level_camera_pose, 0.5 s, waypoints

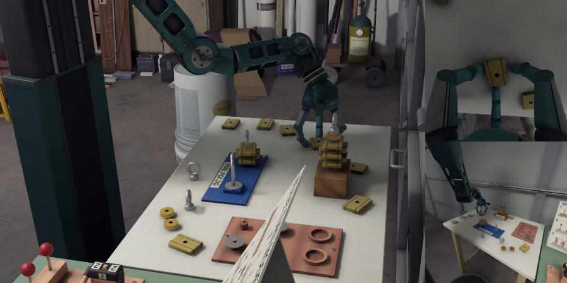R 242 631 1362, 0 100 0, -77 0 64, 57, tips 0 -37 153, 32 19 152, -32 19 152. Base. Camera 647, -2 42 91, 100 5 0
R560658591500600500423500564057t500500500i500500500m500500500 B500500500

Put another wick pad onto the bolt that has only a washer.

R560658591499600500423499564044t500509500i494497500m506497500
